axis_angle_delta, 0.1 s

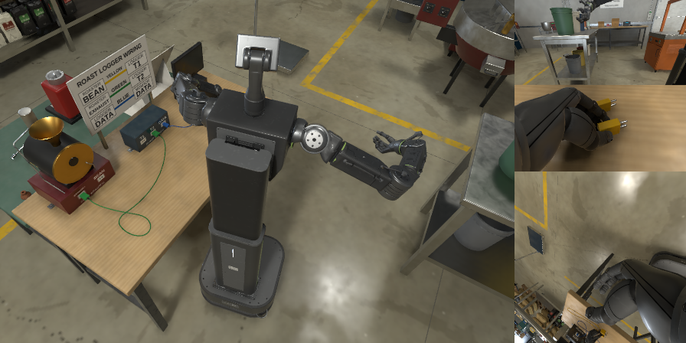R 424 -478 1059, 55 84 6, 16 -3 -99, 29, tips 12 18 105, 20 60 106, 5 60 105, -8 34 55, -18 33 50. L 418 221 868, -61 -8 -79, -13 99 0, 10, tips 13 -25 104, 20 -46 106, 5 -47 105, -8 -34 55, -18 -33 50. Base. Camera -739 -208 2096, 60 14 -79, 28 -96 5

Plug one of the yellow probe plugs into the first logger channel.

right position: 0.0 0.0 0.0; rotation: -0.93 -0.37 0.02 0.1; gripper: 2.9; thumb: 0.0 0.0 0.0; middle: 0.0 0.0 0.0; ring: 0.0 0.0 0.0; little: 0.0 0.0 0.0
left position: 0.0 0.0 0.0; gripper: 0.0; thumb: 0.2 -2.0 -0.7; index: -0.2 1.0 -0.3; middle: 0.0 0.6 -0.3; ring: 0.0 0.0 -0.3; little: 0.1 0.0 -0.2
